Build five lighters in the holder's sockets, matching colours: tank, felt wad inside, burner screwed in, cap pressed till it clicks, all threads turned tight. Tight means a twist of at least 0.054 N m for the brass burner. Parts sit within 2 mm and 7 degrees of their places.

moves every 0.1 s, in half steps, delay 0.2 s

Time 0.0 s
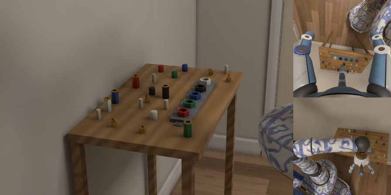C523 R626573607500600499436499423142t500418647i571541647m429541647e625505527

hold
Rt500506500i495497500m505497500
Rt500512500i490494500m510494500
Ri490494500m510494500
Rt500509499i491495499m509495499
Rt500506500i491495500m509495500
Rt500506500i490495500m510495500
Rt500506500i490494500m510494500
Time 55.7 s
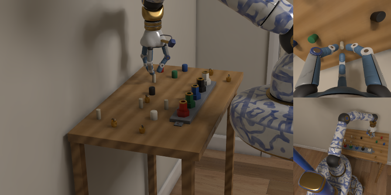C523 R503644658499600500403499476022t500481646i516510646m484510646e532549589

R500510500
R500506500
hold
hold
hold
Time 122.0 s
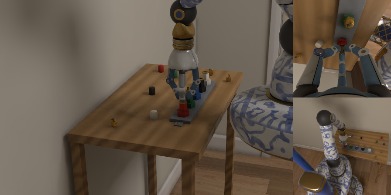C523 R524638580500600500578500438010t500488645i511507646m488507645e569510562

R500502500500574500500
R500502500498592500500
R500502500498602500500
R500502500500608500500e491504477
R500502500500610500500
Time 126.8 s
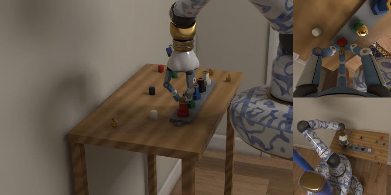C523 R524639579500600500600500497017t500485645i514509646m485509646e550536514

R500500500502392500500i502501501
R500498502502390500500
R500498500500392500500e517466543
R500500500500392498500
R500500500500392498500
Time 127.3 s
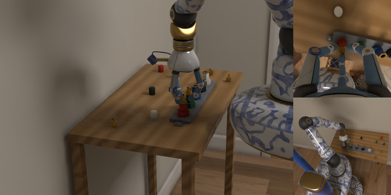C523 R524639579500600500561500579028t500478647i518511646m481511646e556525525

R500500500500392500500
R500500502500392500500e517476543
R500498500500392500500
R500498500500392500500
R500500502500392500500
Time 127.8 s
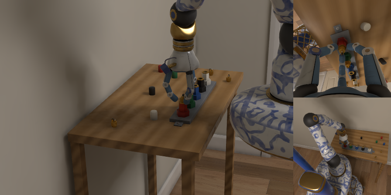C523 R524639580500600500453500588028t500478647i519512647m481511646e560517537

R500500500500392500500e510490529
R500500500502392500500
R500500500502392500500
R500500500500398498500
R500500500500418498500
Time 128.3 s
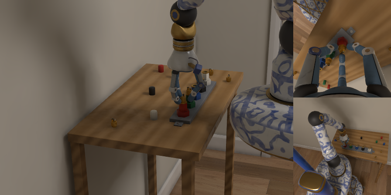C523 R524639579500600500400500503028t500478647i519512647m481511646e564513547

R500498500500444500500
R500498500500470500500
hold
hold
R502498500t500503500i497498500m501499501
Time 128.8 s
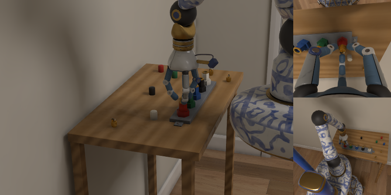C523 R524639580500600500420500440028t500478647i519512647m481511646e565512553

R502496500500502500500t500509500i492495500m506496501
R500496500t500511500i490494500m509494501
R500498500500504500500t500505500i495496500m507496500
R500500500500512500500t500504500i495497499m506497499
R500500500500524500500t500505497i493496495m506497496
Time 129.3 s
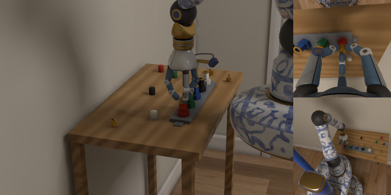C523 R524638580500600500419500441016t500485647i514508647m485509647e566511553

R500500500500548500500t500512494i485492491m513492492e495504482
R500500500500570500500t500515491i480489487m518490488
R500500498500590500500t500514492i481489488m517490489
R500500500500604502500t500515492i480488487m518489488
R500500500500606502500t500516492i479487486m520488487e488510467
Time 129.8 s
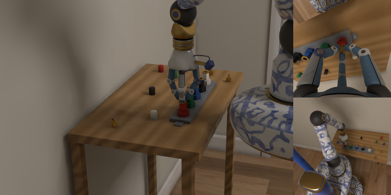C523 R524638579500600500404500473011t500488646i512507647m488507647e565512550

R500498500498608500500t500516491i478487485m521488486
R500498500498610500500
R500500502500608500500m520488486e485518459
R500500500500608500500
R500500500500608500500
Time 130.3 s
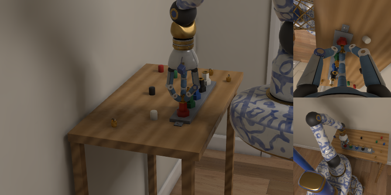C523 R524638579500600500420500560010t500488646i511507647m488507646e562515541

R502500500500608500500e483526453
R500500500500608502500
R500500500500608500500
R502500502500610500500e479538451
R500500500500608500500
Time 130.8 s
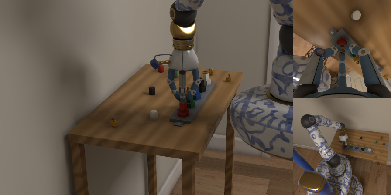C523 R524638579500600500512500599010t500488646i511507647m488507646e558521529

R500500500500608500500
R500500500500608500500e481544459
R502502500500610500500
R502502500500610500500
R500500500500608500500e484542469
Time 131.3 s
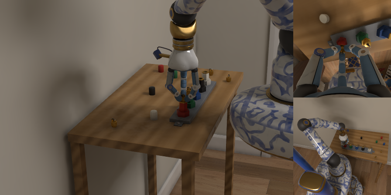C523 R524638579500600500595500530010t500488646i511507647m488507646e552532517

R500500500500608500500
R502500500500600500500
R502500500500564500500e491526485
R500500500500524500500
Rt500514492i481488487m517490489
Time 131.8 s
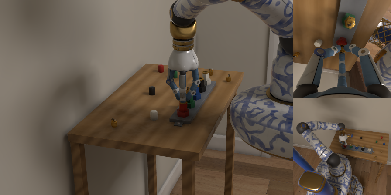C523 R524639579500600500576500435010t500488646i511507647m488507646e548543509

Rt500512494i484489490m514492492
hold
hold
Rt500506497i491494495m508496496
R500498500500496500500t500500499i499500500m501500500
R500498500500478500500t500499500i501501500m499500500
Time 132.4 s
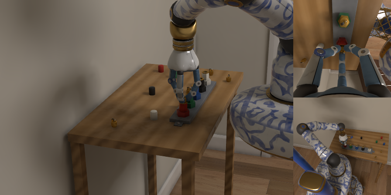C523 R524639579500600500568500427010t500488646i511507647m488507646e547545508

R500500500500454500500t500499500i501501500m499501500
R500500500500426500500t500498499i502501499m499501499
R502500500500404500500t500498500m498502500e513466521
R502500500500394500500t500492500i507503500m494504500
R500498502500390500500i506503500m495503500
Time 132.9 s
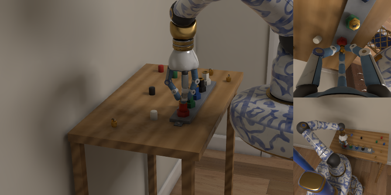C523 R524639579500600500593500463016t500485646i513509647m486508647e549541510

R498498502500392500500t500495500i504502500m497502500
R500500500502392500500e516464533
R500500500502392500500
R500498500500392500500
R500498502500392500500
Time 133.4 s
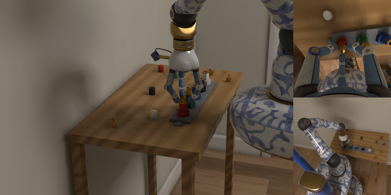C523 R524639579500600500578500562028t500478646i519511647m481511647e553529519

R500500500500392500500e519470541
R500500500502390500500
R500498502502390500500
R500498502500392498500
R500500500500392498500
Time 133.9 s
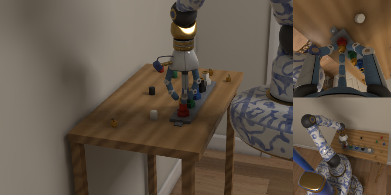C523 R524639579500600500486500599028t500478646i519511647m481511647e559520531

R500500500500392500500e512482537
R500498500500392500500
R500500500500392500500
R500500500500392500500
R500500500502392500500
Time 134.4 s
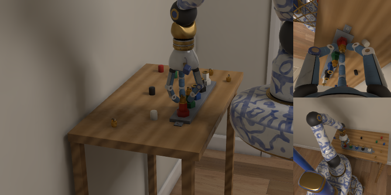C523 R524639579500600500407500537028t500478646i519511647m481511647e563514543

R500500500502394500500e507494522
R500500500500402498500
R500498500500414498500
R500498500500450500500
R500500500500484500500
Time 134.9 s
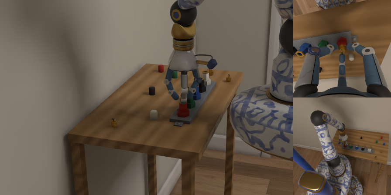C523 R524639579500600500418500443028t500478646i519511647m481511647e565512552

hold
hold
Rt500502500i498498500m503499500
R500498502500502500500t500508500i493496500m507496500
Rt500505500i496498499m504498499
R500500500500504500500t500506498i492496497m508495497
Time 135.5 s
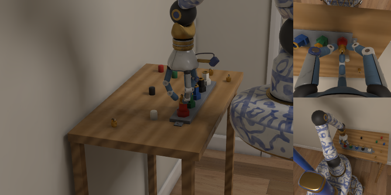C523 R524639579500600500427500432026t500479646i518510647m482511647e566511553

R500500500500512500500t500501500i498499500m502499500
R500500500500524500500t500504501i497498501m503498501
R500500500500548500500t500502499i497498498m503498498
R502500500500570500500t500509495i488493492m512493492
R500500500500590500500t500512492i482490488m516490488e492506472
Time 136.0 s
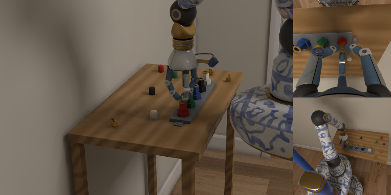C523 R524638580500600500418500443014t500485647i513508647m487508647e566511553

R500500500500602500500t500513492i481490488m517490488
R500500500500606502500t500514492i480490487m519489487
R500500500500610502500t500515492i479489486e490510465
R500500500498608500500m519489487
R500500500498608500500
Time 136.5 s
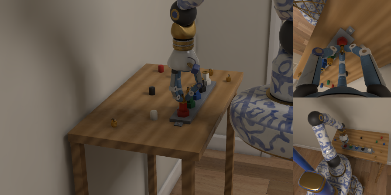C523 R524639580500600500405500531010t500487645i512507645m489506645e564513546

R502500500500610500500e487520457
R502498500500608500500
R500498500500608500500e483526451
R500500502500608500500
R500502500500608500500
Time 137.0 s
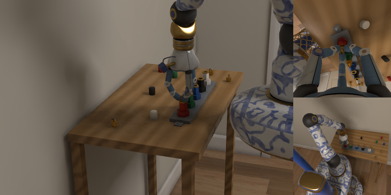C523 R524638579500600500479500598010t500487645i512507645m489506645e560518535

R500500500500608500500
R500500500500608502500e481538451
R500500500500608502500
R502500500500608500500
R502500500500608500500
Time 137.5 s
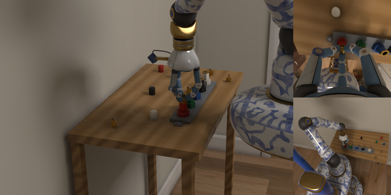C523 R524639579500600500574500567010t500487645i511507645m489506645e554527522

R500500500500608500500e484546463
R500500500500608500500
R500500500500610500500
R502500500498604500500
R502502500498576500500e487532483
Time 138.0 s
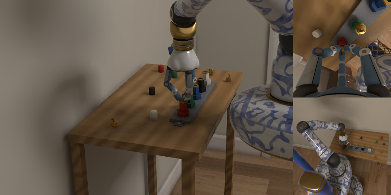C523 R524639579500600500598500480010t500487645i511507645m489506645e550538512

R500500500500546500500
R500500500500520500500i480488487m520490487
R502500502500506500500
hold
hold
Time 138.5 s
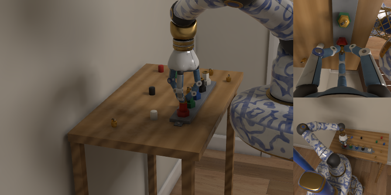C523 R524639579500600500568500427010t500487645i511507645m489506645e547545508

Rt500511494i485491490m516493491
R500500500500496500500t500504498i495497497m506497497
R500500500500478500500t500499500i501500500m499500500
R500498500500454500500t500499500i501501500m499501500
R500498500500426500500t500498500i501501500m499501500
R500500500502404500500t500498500i502501500m499501500
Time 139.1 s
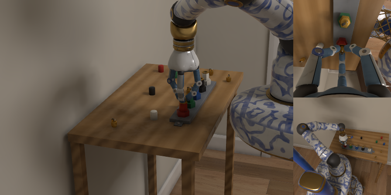C523 R524639579500600500571500429012t500486645i512507645m488506645e548544508

R500500500502392500500t500497500i503501500m498502500e513464523
R500498500500392498500
R500498500500392498500t500498500i503501500m497502500
R500500502500390500500t500498501i503502501m497502501
R500500502500390500500t500497501m497502501e516462537
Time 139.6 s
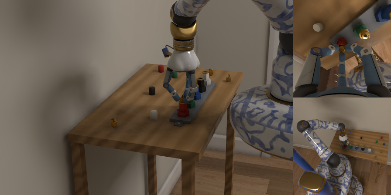C523 R524639579500600500599500514019t500482645i515509646m485508645e551535515

R500498500500392500500
R500498500500392500500
R500500502500392500500i501501500m499501500
R500500500500392500500t500499500e519470543
R500498500502392500500
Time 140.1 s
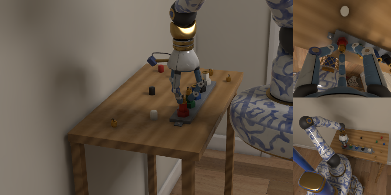C523 R524639579500600500538500593026t500479646i518510646m482510646e556524526

R500498500502390500500
R500500502500392500500e513478543
R500500500500392500500
R500500500500392498500
R500498500500392498500
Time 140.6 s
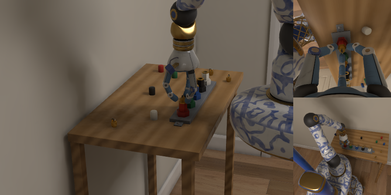C523 R524639580500600500439500579028t500478646i519511646m481511646e561516539

R500500500500392500500e512490531
R500500500500392500500
R500500500500392500500
R500498502500392500500
R502498500502396500500
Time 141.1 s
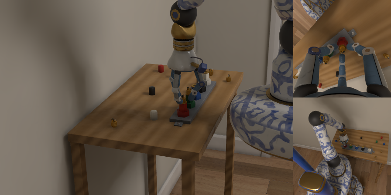C523 R524639579500600500401500487028t500478646i519511646m481511646e564513549

R500500500502428500500
R500500500500462500500
R500500500500484500500
hold
hold
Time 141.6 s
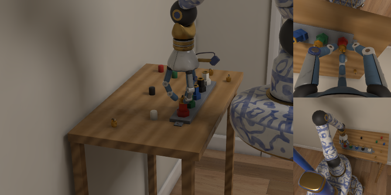C523 R524639580500600500438500421028t500478646i519511646m481511646e566511555

Rt500502500i498499500m501499500
Rt500508500i493496500m506496500
R500498498500502500500t500509500i492495500m507495500
R500498498500504500500t500504498i494496497m506496497
R500500500500512500500t500501500i499499500m501500500e493502490
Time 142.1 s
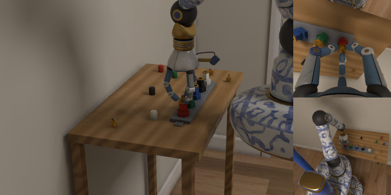C523 R524639580500600500440500420024t500480646i517510646m482510646e566511555

R500500502498526500500t500502499i497498498m503499499
R500500500498548500500t500510496i487493494m512494494
R500500500500570500500t500517492i479488487m521488488
R500500500500590500500t500518490i477487484m522487485
R500498500500602500500
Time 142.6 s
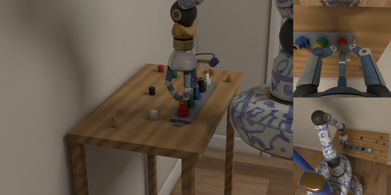C523 R524639579500600500419500441011t500487645i512507646m488507645e566511553

R500498500500606500500e490510467
R500500500500608500500i478488485
R500500500500610500500
R500500502498610500500e486514463
R500500500500610502500
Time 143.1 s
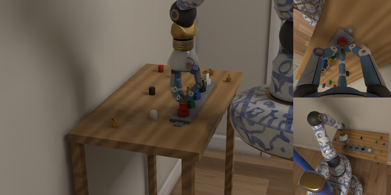C523 R524639579500600500406500535010t500487645i511506645m489507645e563513545

R500500500500608502500
R500500500500608500500e483524455
R500500500500608500500
R500500500500608500500e483530451
R502500502500608500500
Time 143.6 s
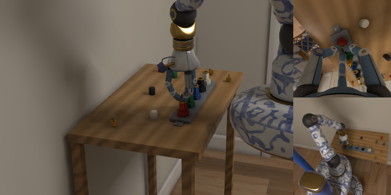C523 R524639579500600500484500599010t500487645i511506645m489507645e559518534

R500500500500608502500
R500500500500604502500e481536455
R502500500500588500500
R500500500500570500500
R502500500500562500500i476489485m519486486
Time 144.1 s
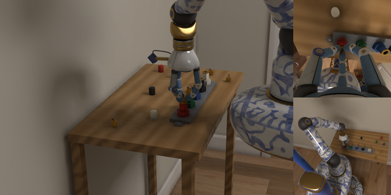C523 R524639579500600500575500567010t500487645i512506645m489507645e554527522

R502500500500560500500
R502500502500558500500i475492485m517483487e489526479
R502500502500556500500i473494485
R500500502500544500500
R502500502500528500500i473496485m515482487
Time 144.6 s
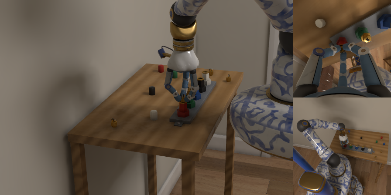C523 R524639579500600500599500514010t500487645i514502645m492509645e551534515

R502500502500522500500i472496484m515481487
R500500500500492500500
Rt501517491i472497484m513480487
hold
Rt501517491i471497484m514479486
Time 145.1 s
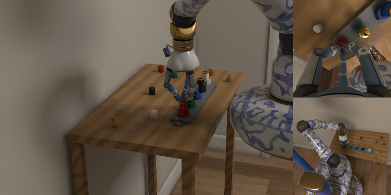C523 R524639579500600500600500500010t500487645i514503646m492509645e551536513

hold
Rt501510495i483497492m509488493
R500500500500502500500t500501500i498500500m501499500
Rt500499500i501500500m499501500
Rt500499500i501501500
Rt500498499i501502499m498500499
Rt500498499i501502499m498500499
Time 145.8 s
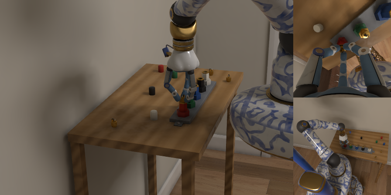C523 R524639579500600500600500500014t500485646i515503646m490511646e551536513

R500494500500480500500t500495500i503505500m494501500
R500484500500440500500i503505501m493501501
R494474500500410500500t500496501i502505501m494500502e525462523
R478464497500400498500
R455466491502398498500i500502500
R433478486500398500500m499500500
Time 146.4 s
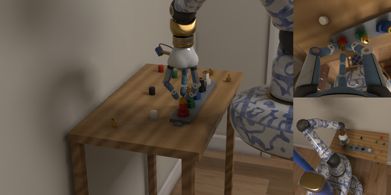C523 R524636579500600500592500539024t500480646i518508646m484511646e554531517

R421490485500400500500
R417496485500400500500e474502530
R415500483500400500500e468508528
R415502483498400500500e466512530
R417506483498400502500e464516530
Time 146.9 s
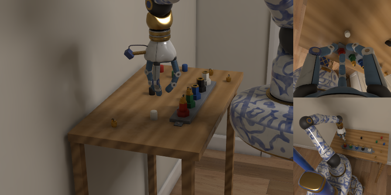C523 R506630576501600501519499598026t500479646i518510646m482511647e553526525

R417512483498400502500e462520528
R421520485500400502500e458524531
R429534486500400502500e456530531
R441544488498400500500e460532530
R461548492498400500500e468526530
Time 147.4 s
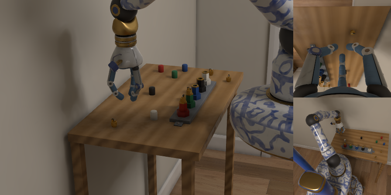C523 R482633571501600501430500571026t500479646i518510646m482511647e542532533

R480544497498420502500
R494530498500460502500
R500516500500488502500
R500506500
hold
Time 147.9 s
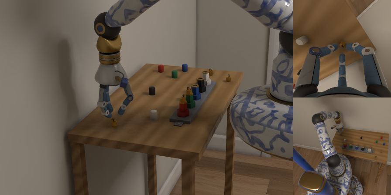C523 R473644569501600500400501504026t500479646i518510646m482511647e534538539

R502500500500502500500
hold
hold
hold
R500508500
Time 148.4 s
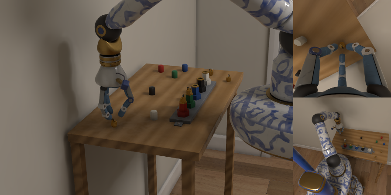C523 R473645569500600500400500503026t500479646i518510646m482511647e534538539

R500516500
R500520500
R502522500
R502520500
R500514500
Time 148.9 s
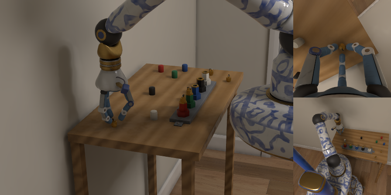C523 R473649569500600500400500503026t500479646i518510646m482511647e533540539

R500508500
hold
hold
R500500500
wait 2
Rt500502500i498499500m502498500
Rt500508500i493496500m507495500
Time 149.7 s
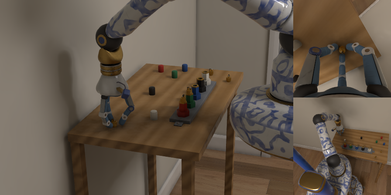C523 R473652569500600500400500503026t500479646i518510646m482511647e532541540

Rt500503499i498499499m502498499
Rt500508497i490495495m510494495
Rt500503500i497499500m503499500
R500496502500494500500m502499501
R502484502500470500500t500502499i497498498m504498498
R506466504500446500500t500509494i487492491m514492491
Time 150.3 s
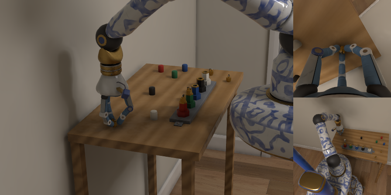C523 R473652569500600500400500503013t500485645i513507645m487507645e532541540

R523446515500436500500t500516490i479487484m522487484
R542432530500432500500i480489486m520489486e546440527
R561440542500432500500e552438531
R575454552500432498500t500514492i481490488m519489487
R583472555500432498500
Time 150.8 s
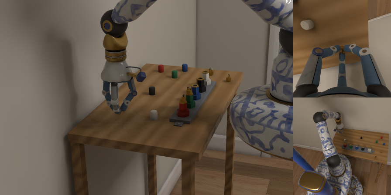C523 R478641572500600500410500457010t500487645i512506644m489506645e539531545

R586482557502432498500
R588490559502434498500
R588496559500434498500
R588498559500432498500
R588500559502432498500
